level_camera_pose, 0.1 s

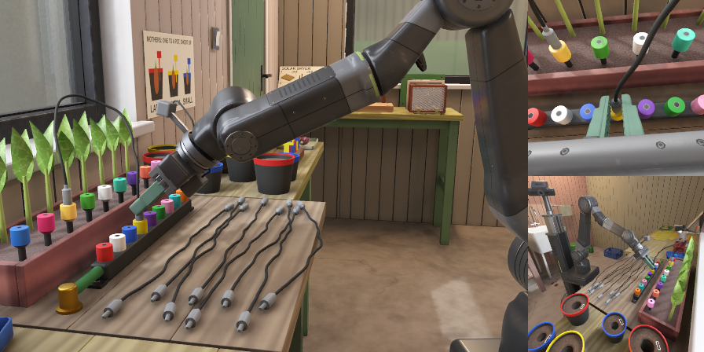R -204 237 835, -72 68 14, 19 0 98, 14. Base. Camera 314, 0 22 98, 100 0 0
R449559459428568514519500598014 B500500500

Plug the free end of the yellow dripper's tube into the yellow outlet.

R448561459429568514519500598027
